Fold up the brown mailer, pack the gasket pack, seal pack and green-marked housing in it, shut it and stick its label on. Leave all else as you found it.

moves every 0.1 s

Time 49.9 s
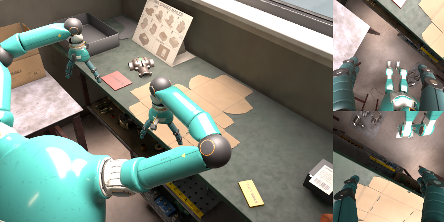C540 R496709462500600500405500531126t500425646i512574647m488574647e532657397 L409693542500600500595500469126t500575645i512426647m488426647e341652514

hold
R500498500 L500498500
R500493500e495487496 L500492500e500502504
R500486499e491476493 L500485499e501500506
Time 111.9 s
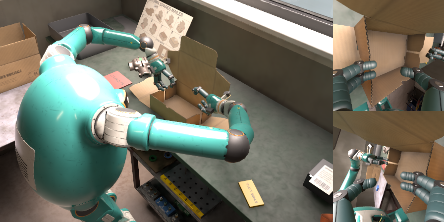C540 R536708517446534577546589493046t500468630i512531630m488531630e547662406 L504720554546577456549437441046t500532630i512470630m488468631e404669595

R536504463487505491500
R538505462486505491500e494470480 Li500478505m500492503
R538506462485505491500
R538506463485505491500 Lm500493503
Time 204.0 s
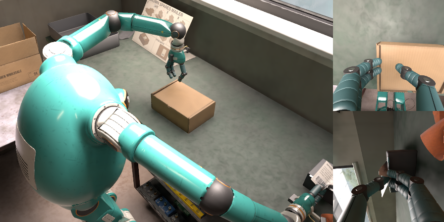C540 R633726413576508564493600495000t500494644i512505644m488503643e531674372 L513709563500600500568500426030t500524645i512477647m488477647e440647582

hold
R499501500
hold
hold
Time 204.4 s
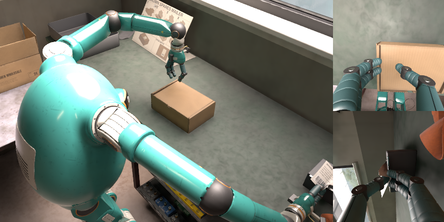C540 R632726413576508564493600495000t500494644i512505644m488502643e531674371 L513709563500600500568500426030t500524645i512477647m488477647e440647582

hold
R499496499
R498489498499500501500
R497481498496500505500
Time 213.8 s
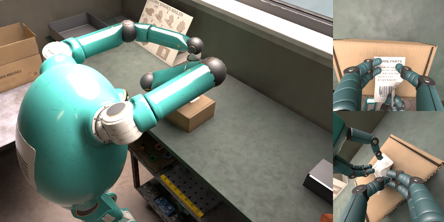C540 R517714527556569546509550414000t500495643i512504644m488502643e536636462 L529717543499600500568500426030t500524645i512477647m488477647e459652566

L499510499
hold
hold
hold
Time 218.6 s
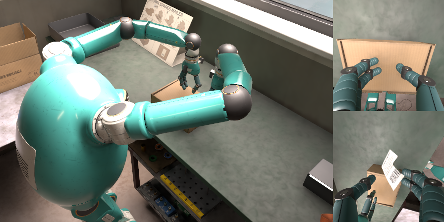C540 R551693498497598519443514419057t500463646i512537647m488537647e544628414 L528712544500600500568500426035t500525646i512470648m488477646e456649570

R489489523498482496500 L475491529i500507499
R488493524498485497500 L472495532i500504499
R488495525499489497500 L472496532
R486497526500492498500 L472495532
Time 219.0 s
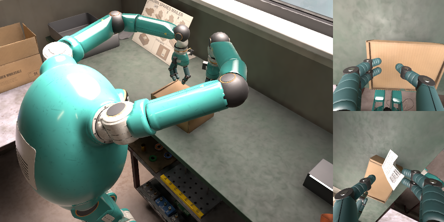C540 R545688509498599515467514407057t500463646i512537647m488537647e544627426 L515708558500600500568500426030t500524646i512477647m488477646e443646580

R485499525500495498500 L471495532
R484501526 L476496526
R483502527501499499500 L488499513
R483503527501500499500
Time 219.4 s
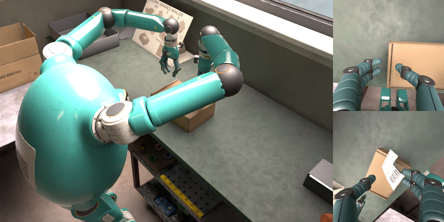C540 R538688521500599516472515405057t500463646i512537647m488537647e542627437 L506706569500600500568500427030t500524646i512477647m488477646e433645587

R484503526501500499500e492497525
R484504525502500499500
R484504524
R487505520501500499500
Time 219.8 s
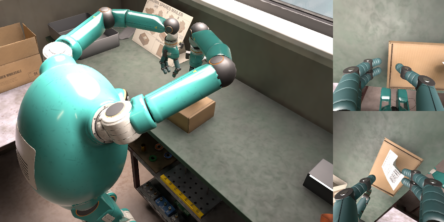C540 R532690532501598517472517405057t500463646i512537647m488537647e539626448 L506706569500600500568500426030t500524646i512477647m488477646e433645586

R489504517
R491505514
R492505513i500500501
R494504510
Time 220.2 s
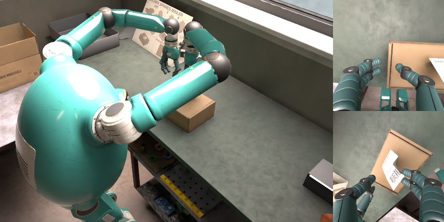C540 R527691539502598518472518406057t500463646i512537647m488537647e537627455 L506706569500600500568500426030t500524646i512477647m488477646e433645586

R496503505
Ri500499500
hold
Ri500500499
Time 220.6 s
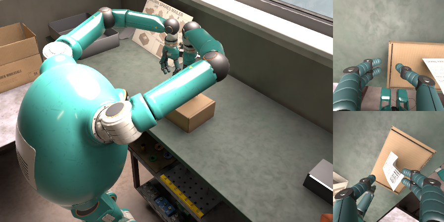C540 R526692540502598518472518406057t500463646i512537647m488537647e536628456 L506706569500600500568500426030t500524646i512477647m488477646e433645586

Ri500500499
hold
R500499499
hold
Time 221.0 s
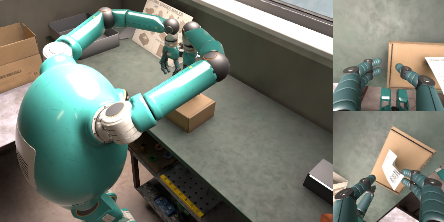C540 R526692540502598518472518406057t500463646i512536646m488537647e536628456 L506706569500600500568500426030t500524646i512477647m488477646e433645586

hold
hold
R498506499501500499500
R497511497503500497500
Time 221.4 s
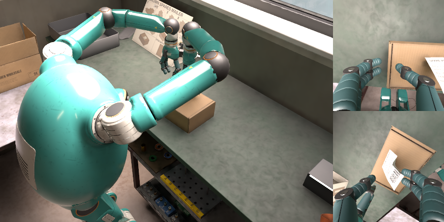C540 R526693540503598519473519406057t500463646i512537646m488537647e537628455 L506706569500600500568500426030t500524646i512477647m488477646e433645586

R494512493506501493500i500501500
R491511490509501489500
R488510488512500487500
R488511488513500487500
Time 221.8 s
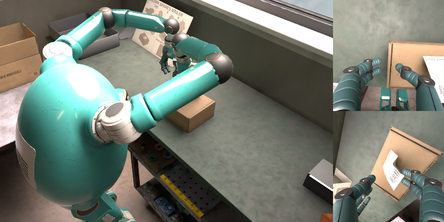C540 R523697537514595528475531408057t500463646i512537646m488537647e538625450 L506706569500600500568500426030t500524646i512477647m488477646e433645586

R488512488512500487500
R489513489512500487500 L502501498
R490514490513500486500e500503504 L512502488
R491515491513500487500 L522504477
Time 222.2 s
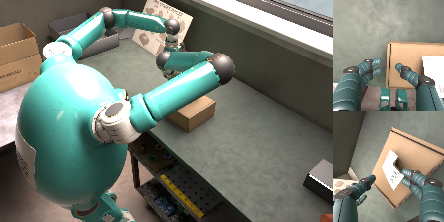C540 R519702532532583545484552416057t500463646i512537646m488537647e539625449 L507706568500600500568500427030t500524646i512477647m488477646e435646585

R492513492512500488500 L528506471
R494512494510500490500 L529506470
R495511496508500492500i500500501 L528506470
R496509497505501494500 L527506471
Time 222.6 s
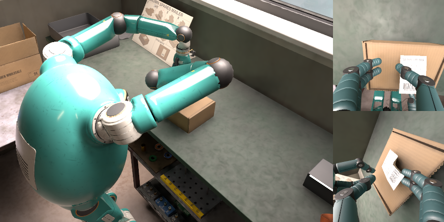C540 R515708529545567559495568427057t500463646i512537647m488537647e539632453 L520709554499600500568500426030t500524646i512477647m488477646e449648576

R498504499503500497500 L526506472
R500502500501500499500 L524507475
L515511483
R500500500 L505515491
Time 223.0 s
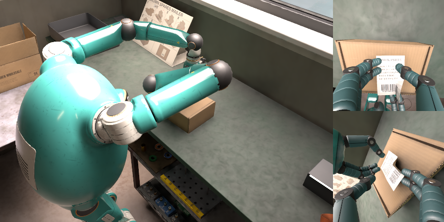C540 R515709529547564560497570429057t500463646i512537647m488537647e539634455 L529712544499600500568500426030t500524646i512477647m488477646e458650567

L499518496
Ri500500499 L497517497
L498511499
hold
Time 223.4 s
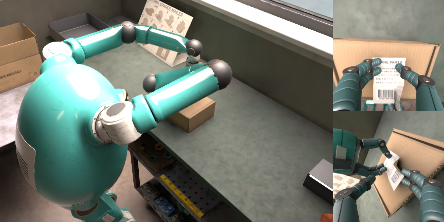C540 R515709529547564560497570429057t500463646i512536647m488537647e539634455 L529718542500600500568500426030t500524645i512477646m488477646e458653567

L499506500
hold
hold
R500499499 Li500501501
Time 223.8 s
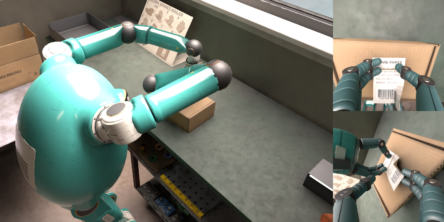C540 R515709529547564560497570428057t500463646i512537646m488537647e539634455 L529718542501600500568500426030t500524645i512477646m488477646e458653567

R499499497i500501500 Lt500501500
R498499495
R497500494
R496499492e498496500
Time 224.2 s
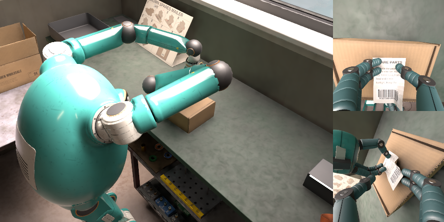C540 R514709528547564561497570429057t500463646i512537647m488537647e539635454 L529718542500600500568500426030t500524645i512477646m488477646e458653567

R495498491 Lt500501501i500500502
R495497491i500501499
R497498493i500500499
R499499497i500499500
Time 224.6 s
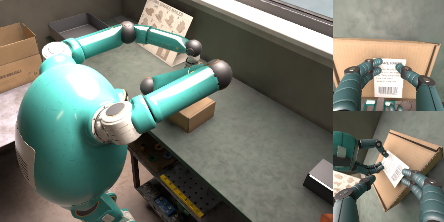C540 R512708524547564560497570429057t500463646i512537646m488537647e539633454 L529718542500600500568500426029t500524646i512479646m488477646e458653567

Li500497501
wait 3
Li500496502
R501500501
hold
hold
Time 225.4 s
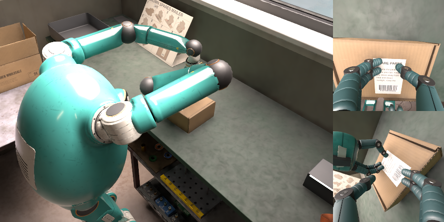C540 R512708524547564560496570428057t500463646i512536647m488537647e539633454 L529718542500600500568500426029t500524645i512478646m488477646e458653567

R510491491 Li500495502
R520482481e509482463
R527479475499502503500e508478451
R529483474497504508500e506479444 L499505501i500494502
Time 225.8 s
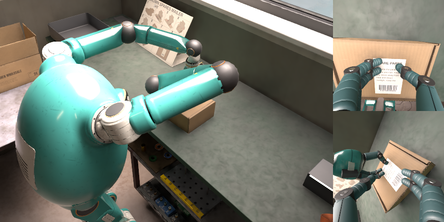C540 R519702517547565559495569428057t500463646i512536647m488537647e542627441 L529718542500600500568500426029t500524646i512478646m488477646e458653567

R533488474494508514500 L498499500
R537492474491511520500 L496493497
R538493473490513523500 L491493490i500495502
R538494473490513524500e493491457 L487498485t500500499i500501499
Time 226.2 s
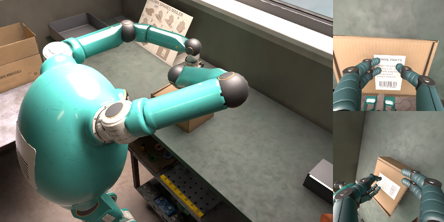C540 R534698505535582545466556424057t500463646i512536647m488537647e542621416 L527716540500600500568500426033t500525646i512473648m488477646e458652568

R539496473490513525500 L489508489i500503498
R540496473490514525500 L495513495i500504498e499502501
R540497472490514525500 L499510498t500499500
R536497474491512524500 L500504498
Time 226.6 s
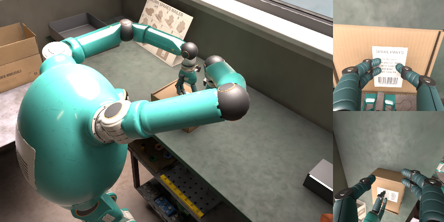C540 R551696492510596527435527429057t500463646i512536647m488537647e540622404 L524718537500600500568500427031t500524645i512476646m488477646e457651569

R522499484494507516500 L499498498t500497499i500502500m500503499
L496492496t500491498i500507499m500508498
L491492493t500487496i500510498m500511497
L487498489t500503501i500499501m500498501
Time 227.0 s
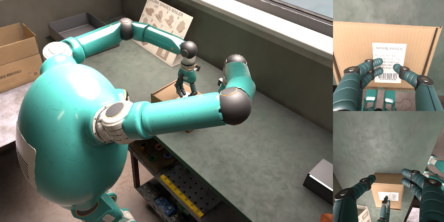C540 R557696488498597522428514432057t500463646i512536647m488537647e541624404 L522716535500600500568500426017t500517643i512481645m488483645e456650569

L490508491500500500500m500494502
L496513495
L499510498
L499504499
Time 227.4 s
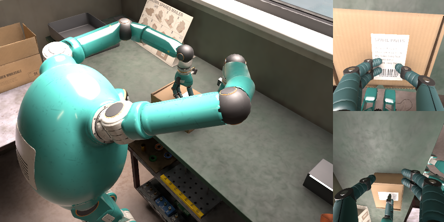C540 R556696488498598522428514432057t500463646i512536647m488537647e541624404 L520718532501600500568500426028t500523645i512478646m488478647e455651570

L498498499
L496491497i500498501
L492491492
L487498488i500499500
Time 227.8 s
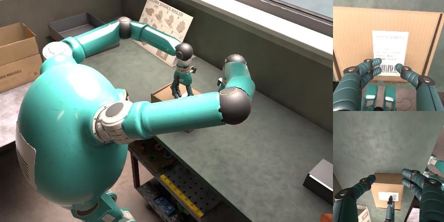C540 R557696488498598522428514432057t500463646i512536647m488537647e541624404 L518716531500600500568500426029t500524645i512477647m488477647e455650571

L489508490
L495514495i500501500
L498511498
L500504499
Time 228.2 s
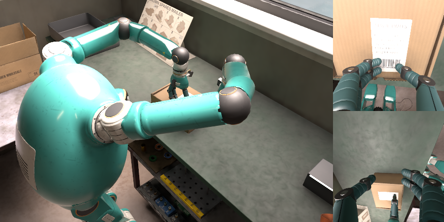C540 R556696488498598522428514432057t500463646i512536647m488537647e541624404 L515718528501600500568500426029t500524645i512477646m488477647e454651571

L501497499
L504491498
L511491496
L516497494
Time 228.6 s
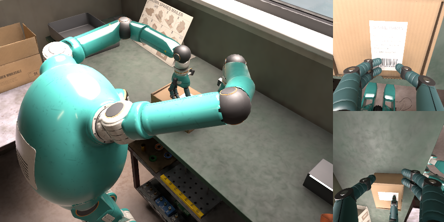C540 R557696488498598522428514432057t500463646i512536647m488537647e541624404 L517716527500600500568500426029t500524645i512477647m488477647e456650570

L514507495
L508514498
L502511499
L500505500
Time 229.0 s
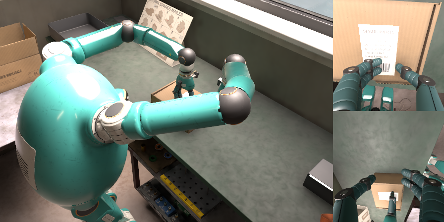C540 R556696488498598522428514432057t500463646i512536647m488537647e541624404 L521718526500600500568500427029t500524645i512478646m488477647e458651566

L502498502i500499501
L507491506
L519490517
L528496526
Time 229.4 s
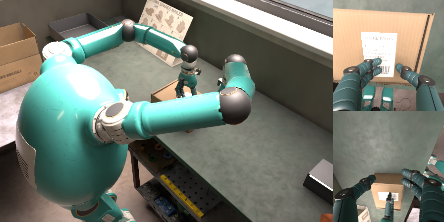C540 R557696488498598522428514432057t500463646i512536647m488537647e541624404 L523716528500600500568500426029t500524645i512477647m488477647e459651565

R500500500 L522507521
L511512510
L504509504
L501503501
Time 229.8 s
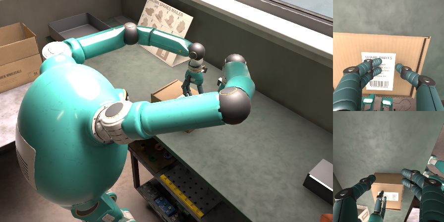C540 R556696488498598522428514432057t500463646i512536647m488537647e541624404 L531718535500600500568500426029t500524645i512478646m488477647e462653562

L501492501
L500480502
L494473506
L485476511
